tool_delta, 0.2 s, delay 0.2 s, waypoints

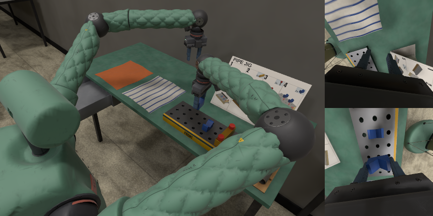R 203 635 801, 1 100 -1, -59 0 -81, 56. L 191 535 1075, 0 100 0, 96 0 27, 46. Base. Camera 1665, 2 64 76, 100 -4 0

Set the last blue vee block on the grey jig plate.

R470489561500499515490 L500500500500500501500 B500500500
